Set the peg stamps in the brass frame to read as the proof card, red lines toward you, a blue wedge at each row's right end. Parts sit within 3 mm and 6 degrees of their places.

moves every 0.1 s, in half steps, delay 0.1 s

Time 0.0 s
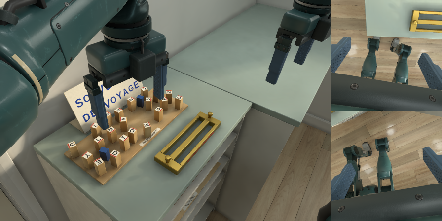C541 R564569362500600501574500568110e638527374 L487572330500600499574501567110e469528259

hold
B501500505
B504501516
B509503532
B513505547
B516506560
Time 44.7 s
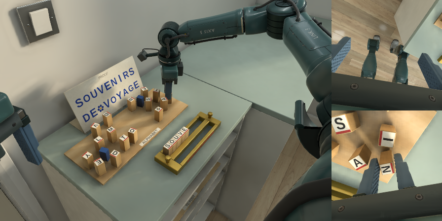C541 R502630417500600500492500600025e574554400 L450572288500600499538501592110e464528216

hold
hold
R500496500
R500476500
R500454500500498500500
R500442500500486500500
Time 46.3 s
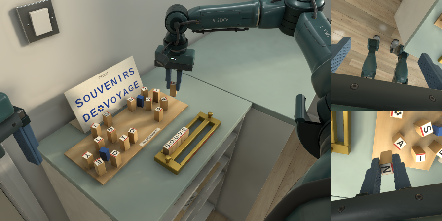C541 R507615407500600500401500513019e582552400 L450572288500600499538501592110e464528216

R516500463497398501500
R516500463499398502500
R516500463499398502500
R518500464498398499500
R518500464498398499500e511500498
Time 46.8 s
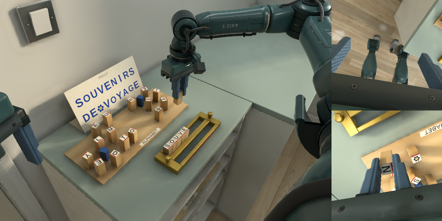C541 R511615397500600500431500427019e587554400 L450572288500600499538501592110e464528216

R516500463499400502500e511500498
R516500463499398502500e511502498
R516502463499398502500
R516502463498398499500
R517504466498400499500
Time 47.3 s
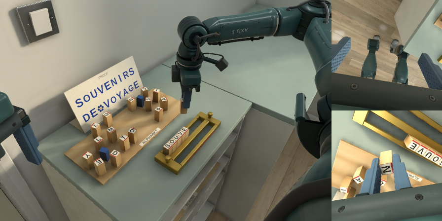C541 R515615387499600500518500402019e591555399 L450572288500600499538501592110e464528216

R514506469497408501500
R511510476499432502500
R506514483500456500500
R503510493500480500500
hold
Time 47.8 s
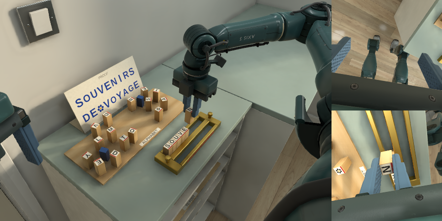C541 R519617380500600500577500437019e592557399 L450572288500600499538501592110e464528216

hold
R500500500500500500500
hold
R500508500500498500500
R499518502
R499532502
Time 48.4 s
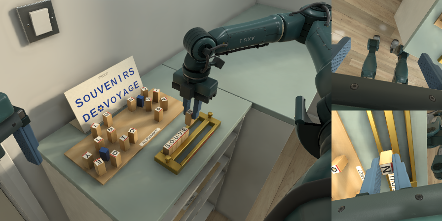C541 R519619380500600500580500440019e592557399 L450572288500600499538501592110e464528216

R500542500
R501544498
R498538499
R497530497e489494500
R496522494
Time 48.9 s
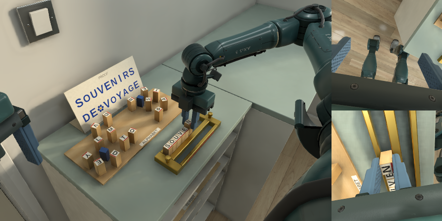C541 R519629380500600500580500440019e591558400 L450572288500600499538501592110e464528216

R497514497
R498510499
hold
hold
R498500499500500500510
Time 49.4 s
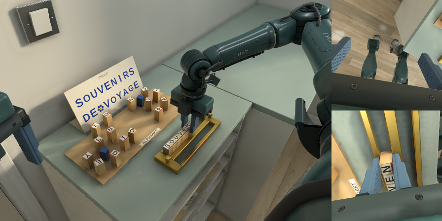C541 R518632379500600500580500440019e589557400 L450572288500600499538501592110e464528216

R498500499500500500509
hold
hold
R502496501
R502478501
R499458502500502500500
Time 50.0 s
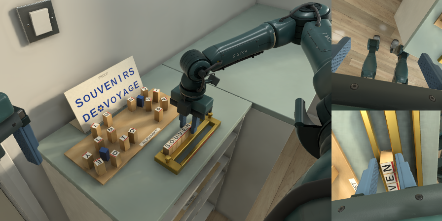C541 R518632379500600500580500440028e589557400 L450572288500600499538501592110e464528216

R488458515500512500500
R477470534500530500500
R459484564500558500500
R444492588501580498500
R437498600501590498500
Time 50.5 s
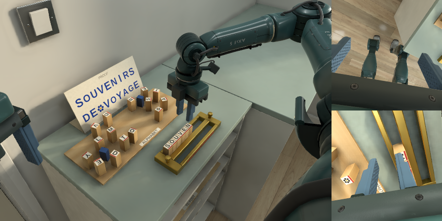C541 R513623387500600500564500423028e587556400 L450572288500600499538501592110e464528216

R434500603502592501500e438480500
R437500600502590501500
R442498594503584499500
R457500569503564499500
R471500545502540501500
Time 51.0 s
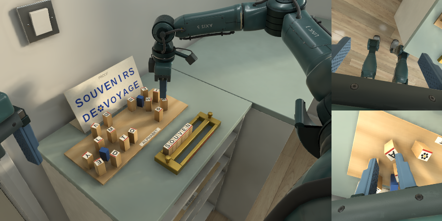C541 R497623412501600499488499401028e570552400 L450572288500600499538501592110e464528216

R486500520501520503500
hold
R499500502
hold
hold
R500510500501498498500
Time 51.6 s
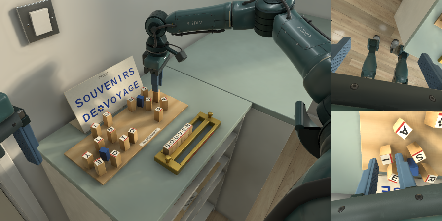C541 R493623418500600500469500405028e565552399 L450572288500600499538501592110e464528216

R502520501
R501528503500498500500
R501528503
R500524500
R500516500
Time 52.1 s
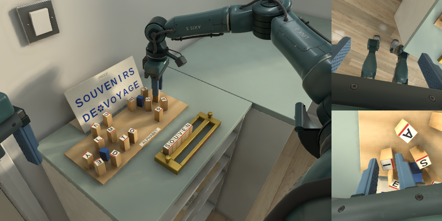C541 R493628419500600500471500404028e564554399 L450572288500600499538501592110e464528216

R500508500
hold
hold
R500500500500500500487
hold
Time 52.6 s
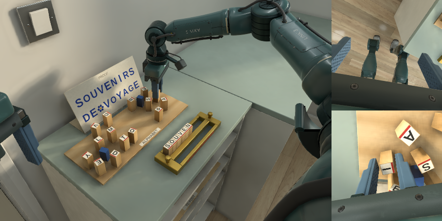C541 R493630419500600500471500404028e564555399 L450572288500600499538501592110e464528216

hold
hold
R500488500
R500466500
R500446500500494500500
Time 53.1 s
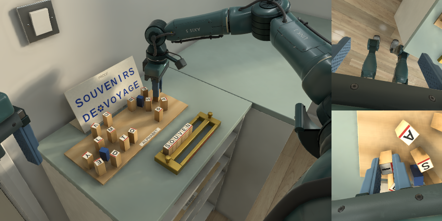C541 R493628419500600500471500404019e564555399 L450572288500600499538501592110e464528216

R501440498500484500500
R505448491500466500500e513476499
R517466478500446500500
R535482458500432500500
R557490432500428500500
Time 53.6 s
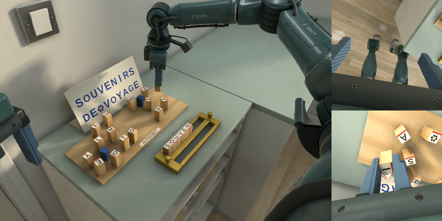C541 R496616415500600501501501400019e568550399 L450572288500600499538501592110e464528216

R570494415498428499500
R573498408498428499500
R572504410498430499500
R571506413498434499500
R559510428498444499500
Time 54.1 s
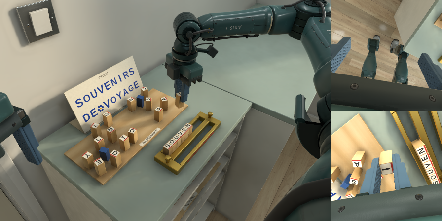C541 R514615393499600501562501421019e588555400 L450572288500600499538501592110e464528216

R540514449498460499500
R524514470498478499500
hold
hold
hold
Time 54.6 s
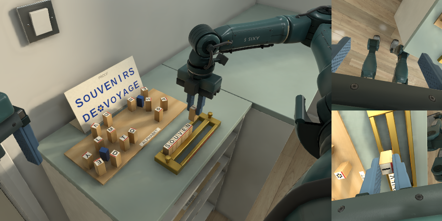C541 R522618384499600500580501440019e597559398 L450572288500600499538501592110e464528216

R500510500501500498500
R501520498501498498500
R500532500
R500542500
R500542500
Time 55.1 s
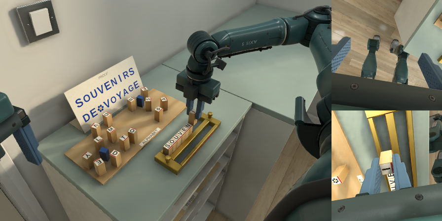C541 R522623384500600500580500440019e596559399 L450572288500600499538501592110e464528216

R499538497
R497530497
R495524496
R497516497
R499508497
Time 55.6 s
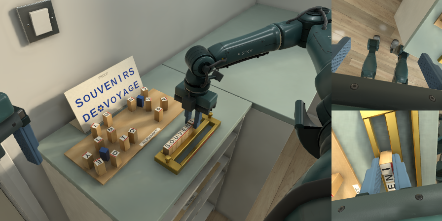C541 R521631383500600501580500440019e593559399 L450572288500600499538501592110e464528216

hold
R501502498
hold
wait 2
R498500499498500499510
R498500499498500499506
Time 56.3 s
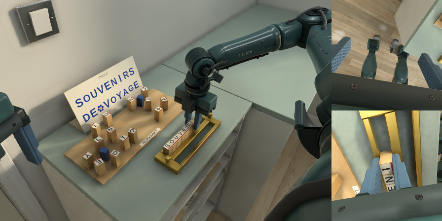C541 R521632383500600501580500440019e593560399 L450572288500600499538501592110e464528216

hold
hold
R500490500
R500468500
R493456502500494500500
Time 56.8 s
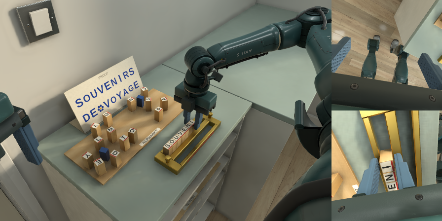C541 R521631383501600500580499440025e593560399 L450572288500600499538501592110e464528216

R479462509500482500500
R456476522500462500500
R425486536499436502500
R407494544499418502500
R399498548500414500500e404476500
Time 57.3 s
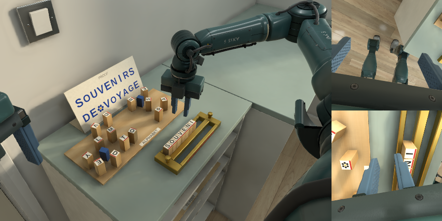C541 R509623388500600500596500472025e586556400 L450572288500600499538501592110e464528216

R396500549500412500500e396478493
R396498549499412502500e402486487
R402500547499412502500
R404500545501416503500
R420500538501428503500
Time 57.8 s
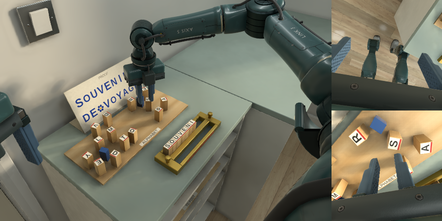C541 R482623401501600499587500550025e559553398 L450572288500600499538501592110e464528216

R443500528501448503500
R468500518502470501500
hold
R497500503
hold
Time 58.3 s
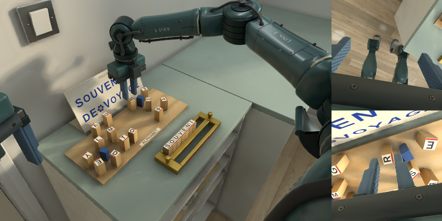C541 R471623406500600500566500575025e545555393 L450572288500600499538501592110e464528216

hold
R500508500
R500518500500502500500
R500526500
R499528502
R500524500
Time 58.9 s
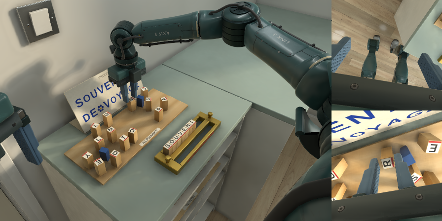C541 R471627406500600500567500575025e545556393 L450572288500600499538501592110e464528216

R500516500
R500508500
hold
R500500500
hold
R500500500500500500490
hold
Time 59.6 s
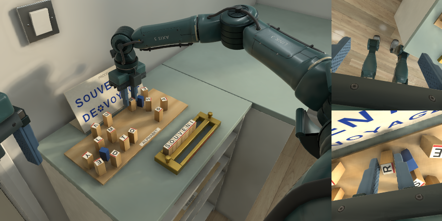C541 R471630406500600500567500575025e544558393 L450572288500600499538501592110e464528216

R500500500
hold
R500496500
R500476500500500500496
R500454500500502500500
R500442500500512500500
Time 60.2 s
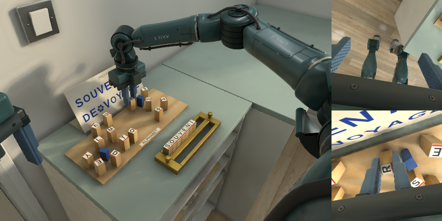C541 R471628406500600500567500575019e544557393 L450572288500600499538501592110e464528216

R503444499500524500500
R517458494500544500500e523472507
R537474486500562500500e544476514
R569486476500570500500e572486525
R595494467498572499500e598492528
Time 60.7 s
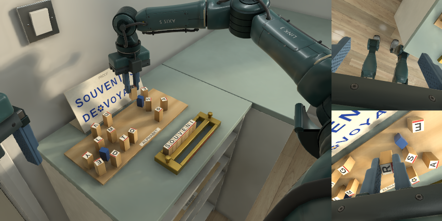C541 R475616405500600501586500551019e550551395 L450572288500600499538501592110e464528216

R608498463498572499500
R611500460499572497500
R610502462499572497500
R610502462499572497500
R608504463499570497500
